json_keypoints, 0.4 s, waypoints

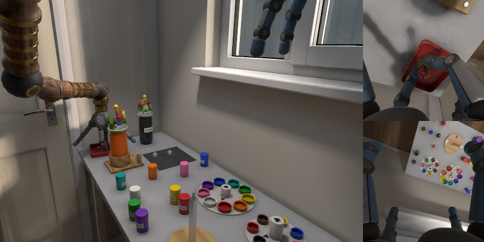R 585 64 527, 0 0 -100, 0 100 0, 195, tips 0 -110 179, 109 0 179, 0 109 179, -109 0 179. L 74 859 41, 0 0 -100, -1 -100 0, 15, tips 0 17 180, 146 0 157, 0 -17 180, -143 0 160. Base. Camera 294 -323 528, 14 94 -30, 99 -14 1
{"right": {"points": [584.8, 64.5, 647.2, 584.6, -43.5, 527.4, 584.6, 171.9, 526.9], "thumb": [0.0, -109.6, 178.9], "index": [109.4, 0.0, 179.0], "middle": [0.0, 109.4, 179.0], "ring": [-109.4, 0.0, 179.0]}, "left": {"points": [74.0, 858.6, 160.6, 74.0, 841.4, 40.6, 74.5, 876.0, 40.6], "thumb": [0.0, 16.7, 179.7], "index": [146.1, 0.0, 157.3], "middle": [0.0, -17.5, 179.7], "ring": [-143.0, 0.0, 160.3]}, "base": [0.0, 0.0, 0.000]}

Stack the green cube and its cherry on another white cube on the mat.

{"right": {"points": [584.9, 64.6, 647.1, 584.6, -43.3, 527.3, 584.7, 172.1, 526.9]}, "left": {"points": [73.5, 859.0, 163.1, 73.7, 849.2, 43.1, 74.0, 869.3, 43.1], "thumb": [0.0, 9.4, 175.0], "index": [132.5, 0.0, 167.4], "middle": [0.0, -6.9, 173.2], "ring": [-132.0, 0.0, 169.2]}, "base": [0.1, 0.1, 0.000]}
